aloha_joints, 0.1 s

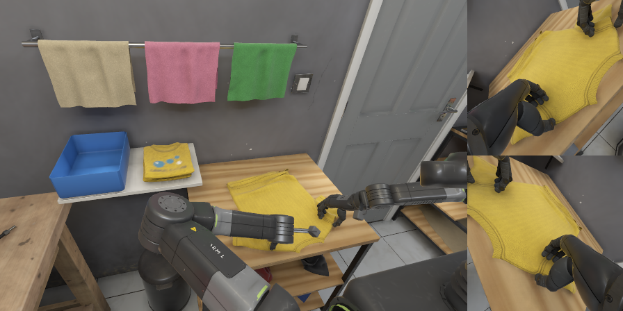R joints 103 56 -119 120 51 -40 52, 456 -171 18, 1 0 -100, 85 53 1, 39, tips 15 20 124, 21 74 126, 4 74 126, -13 75 122, -28 77 109. L joints 100 37 -116 127 38 -65 92, 420 79 18, 1 0 -100, -96 28 -1, 40, tips 15 -19 124, 21 -74 125, 4 -74 125, -13 -75 122, -28 -77 110. Torso joints 234. Base. Camera -32 375 731, 78 -24 -58, -25 -97 6
[1.746, 0.642, -2.026, 2.223, 0.659, -1.139, 1.607, 0.42, 0.015, -0.019, 0.124, 0.021, -0.074, 0.125, 0.004, -0.074, 0.125, -0.013, -0.075, 0.122, -0.028, -0.077, 0.110, 1.795, 0.975, -2.070, 2.098, 0.887, -0.697, 0.907, 0.41, 0.015, 0.020, 0.124, 0.021, 0.074, 0.126, 0.004, 0.074, 0.126, -0.013, 0.075, 0.122, -0.028, 0.077, 0.109, 0.234, 0.000, 0.000, 0.000]

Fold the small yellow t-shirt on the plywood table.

[1.739, 0.640, -2.028, 2.220, 0.651, -1.140, 1.610, 0.42, 0.015, -0.019, 0.124, 0.021, -0.074, 0.125, 0.004, -0.074, 0.125, -0.013, -0.074, 0.122, -0.028, -0.077, 0.110, 1.789, 0.976, -2.070, 2.096, 0.880, -0.695, 0.908, 0.41, 0.015, 0.019, 0.125, 0.021, 0.074, 0.125, 0.004, 0.074, 0.126, -0.013, 0.075, 0.122, -0.028, 0.077, 0.109, 0.234, 0.000, 0.000, 0.000]
